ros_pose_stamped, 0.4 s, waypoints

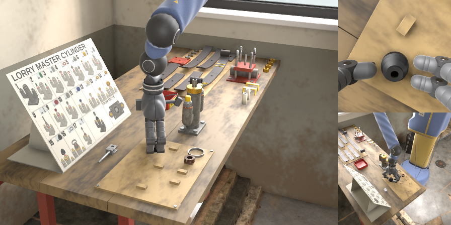R 846 -8 12, 0 -2 -100, -17 99 -1, 48, tips 0 -36 159, 15 35 160, -15 35 160. Base. Camera 775 1105 629, 2 -91 -41, -100 -3 2
pose: {position: {x: 0.8458, y: -0.0080, z: 0.0125}, orientation: {x: 0.086, y: -0.996, z: 0.008, w: 0.002}}
gripper: {position: 0.0483}
thumb: {thumb_x: 0.0000, thumb_y: -0.0362, thumb_z: 0.1586}
index: {index_x: 0.0152, index_y: 0.0347, index_z: 0.1599}
middle: {middle_x: -0.0152, middle_y: 0.0346, middle_z: 0.1597}
base: {forward: 0.0000, left: 0.0000, turn_left: 0.000}

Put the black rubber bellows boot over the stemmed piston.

pose: {position: {x: 0.8454, y: -0.0077, z: 0.0068}, orientation: {x: 0.086, y: -0.996, z: 0.007, w: 0.002}}
gripper: {position: 0.0491}
thumb: {thumb_x: 0.0000, thumb_y: -0.0362, thumb_z: 0.1588}
index: {index_x: 0.0152, index_y: 0.0351, index_z: 0.1600}
middle: {middle_x: -0.0152, middle_y: 0.0349, middle_z: 0.1598}
